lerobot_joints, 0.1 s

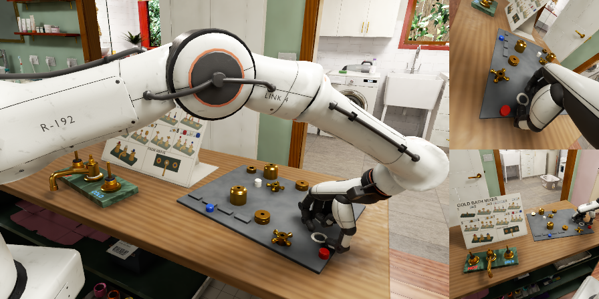R joints 69 66 52 10 92 -139, 412 -563 8, -3 10 -99, 87 50 2, 24, tips 24 35 154, 24 99 157, 9 62 106, -14 57 94, -30 56 85. Torso joints 547. Base. Camera -191 -369 464, 93 6 -36, 8 -100 2
{"j1.pos": 69.3, "j2.pos": 66.1, "j3.pos": 52.4, "j4.pos": 10.3, "j5.pos": 92.4, "j6.pos": -138.7, "grip.pos": 18, "thumb_x.pos": 24.0, "thumb_y.pos": 34.9, "thumb_z.pos": 154.3, "index_x.pos": 24.0, "index_y.pos": 98.9, "index_z.pos": 156.6, "middle_x.pos": 8.8, "middle_y.pos": 61.8, "middle_z.pos": 105.8, "ring_x.pos": -13.8, "ring_y.pos": 57.1, "ring_z.pos": 94.1, "little_x.pos": -29.9, "little_y.pos": 55.8, "little_z.pos": 84.5, "t1.pos": 547.1, "forward.pos": 0.0, "left.pos": 0.0, "turn_left.pos": 0.0}

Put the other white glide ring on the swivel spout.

{"j1.pos": 69.3, "j2.pos": 66.0, "j3.pos": 52.5, "j4.pos": 10.3, "j5.pos": 92.6, "j6.pos": -138.8, "grip.pos": 19, "thumb_x.pos": 23.0, "thumb_y.pos": 33.8, "thumb_z.pos": 154.5, "index_x.pos": 24.0, "index_y.pos": 99.1, "index_z.pos": 156.7, "middle_x.pos": 8.7, "middle_y.pos": 62.6, "middle_z.pos": 105.4, "ring_x.pos": -13.9, "ring_y.pos": 57.2, "ring_z.pos": 94.3, "little_x.pos": -30.4, "little_y.pos": 55.8, "little_z.pos": 84.7, "t1.pos": 546.8, "forward.pos": 0.1, "left.pos": 0.0, "turn_left.pos": 0.0}
